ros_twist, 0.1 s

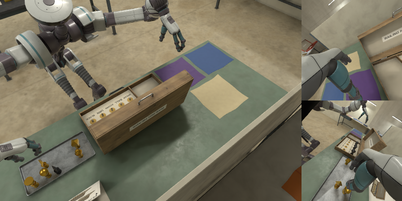R 675 -563 200, -8 4 -100, 20 98 3, 42, tips 21 27 153, 30 90 155, 6 89 155. L 752 369 308, 0 0 -100, -100 0 0, 119, tips 22 14 152, 30 -130 154, 6 -130 154. Base. Camera 1358 -429 1056, -43 43 -79, 74 67 -4

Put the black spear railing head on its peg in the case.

right_twist: {linear: {x: 0.035, y: 0.027, z: 0.023}, angular: {x: -0.03, y: -0.10, z: 0.34}}
right_gripper: {position: 0.042}
right_thumb: {thumb_x: 0.000, thumb_y: 0.000, thumb_z: 0.000}
right_index: {index_x: 0.000, index_y: 0.000, index_z: 0.000}
right_middle: {middle_x: 0.000, middle_y: 0.000, middle_z: 0.000}
left_twist: {linear: {x: 0.000, y: 0.000, z: 0.000}, angular: {x: 0.00, y: 0.00, z: 0.00}}
left_gripper: {position: 0.119}
left_thumb: {thumb_x: 0.000, thumb_y: 0.000, thumb_z: 0.000}
left_index: {index_x: 0.000, index_y: 0.000, index_z: 0.000}
left_middle: {middle_x: 0.000, middle_y: 0.000, middle_z: 0.000}
cmd_vel: {linear: {x: 0.000, y: 0.000}, angular: {z: 0.00}}
